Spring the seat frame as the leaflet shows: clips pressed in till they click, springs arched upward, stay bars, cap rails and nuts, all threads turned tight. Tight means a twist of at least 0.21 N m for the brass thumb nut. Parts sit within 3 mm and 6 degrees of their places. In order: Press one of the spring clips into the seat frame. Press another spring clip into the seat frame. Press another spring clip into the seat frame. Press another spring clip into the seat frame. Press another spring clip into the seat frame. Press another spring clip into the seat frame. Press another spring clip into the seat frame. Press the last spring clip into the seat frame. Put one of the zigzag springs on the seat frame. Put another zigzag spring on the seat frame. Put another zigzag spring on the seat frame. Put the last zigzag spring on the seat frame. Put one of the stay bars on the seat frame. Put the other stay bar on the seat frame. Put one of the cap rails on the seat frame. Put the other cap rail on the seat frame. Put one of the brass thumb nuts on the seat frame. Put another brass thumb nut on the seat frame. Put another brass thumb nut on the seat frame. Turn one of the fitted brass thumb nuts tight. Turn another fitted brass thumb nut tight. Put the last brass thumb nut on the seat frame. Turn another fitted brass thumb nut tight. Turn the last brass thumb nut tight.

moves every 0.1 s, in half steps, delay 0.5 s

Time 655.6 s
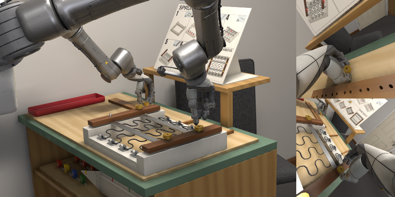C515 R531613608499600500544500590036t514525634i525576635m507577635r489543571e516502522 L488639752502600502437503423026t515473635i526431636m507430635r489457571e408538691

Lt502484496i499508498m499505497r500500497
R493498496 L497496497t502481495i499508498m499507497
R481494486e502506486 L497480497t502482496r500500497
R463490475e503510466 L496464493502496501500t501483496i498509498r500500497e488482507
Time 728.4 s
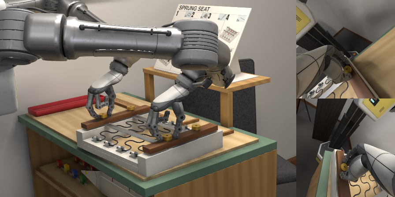C515 R506620590500600500401500483030t515527634i525574635m506574635r489544571e521543520 L453619651500600501574499567031t515473634i525426635m506426636r489456571e404524694

L496498499496472499500
L499498498
Rt500502500i500499500m500498500 Lt500499500i500501500m501502499
Rt501505500i500496500m500495500 Lt501496500i500504500m501506499
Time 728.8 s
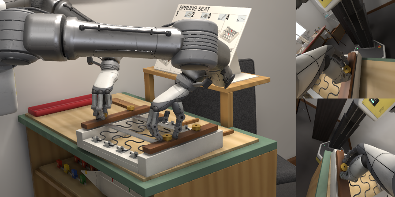C515 R506620590500600500401500483030t515527634i525574635m506574635r489544571e521543520 L454620651500600501503499600031t515473634i525426635m506426636r489456571e389518700

Lm500505500
Rt501504500i500496500m500495500 Lt501496500i500504500m500504500
Rt500499500i500496500m500495500 Lt500501500i500504500m500499500
R498498499i500495500m500495500 Li500504500m500499500
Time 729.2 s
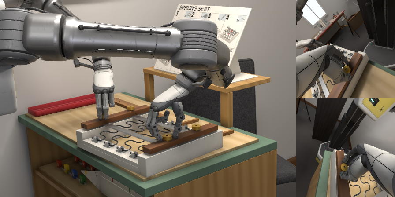C515 R506620590500600500401500483030t515527634i525574635m506573635r489544571e521543520 L453620651500600499482501598031t515473634i525426635m506426636r489456571e386518701

Rt501507498i500497499m500497498 Li500504500
Rt502523493i498491497m500491495r500500498 Lt500498500i500500499m500501500
Rt504535486i497484494m499485492r500500497 Lt501487497i499505498m500506498r500500499
Rt504537484i497481493m499483492r500500497 Lt502480495i499508498m499509497r500500497
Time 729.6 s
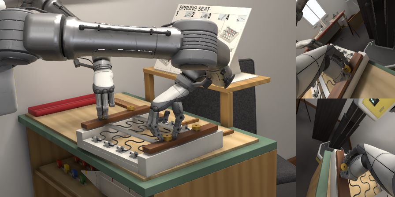C515 R506620590500600500401500483022t515531634i526570635m506568636r489544571e521543520 L453620651500600499482501598024t515470634i525430635m507431635r489456571e386518701

Rt504536484m499483492r500500497 L498498499t501482495i499508498
Rt504536484i497480493r500500497 Lt502480494i498510497m499509496r500500497
Rt504536484r500500497 Lt502476492i498512496m500511496r500500497
Rt504536483r500501497 Lt502474491m500512495r500500497
